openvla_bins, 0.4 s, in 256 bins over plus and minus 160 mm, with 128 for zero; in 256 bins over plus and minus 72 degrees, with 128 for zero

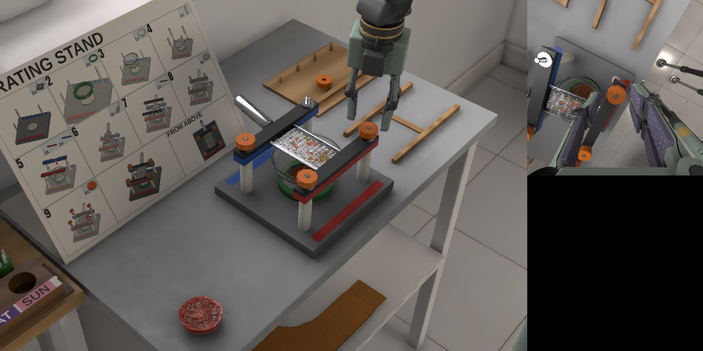R 170 -103 1162, -1 73 68, 96 20 -20, 44. Base. Camera 882, 0 -73 -68

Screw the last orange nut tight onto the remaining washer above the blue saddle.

123 103 150 128 101 102 94 128 128 128
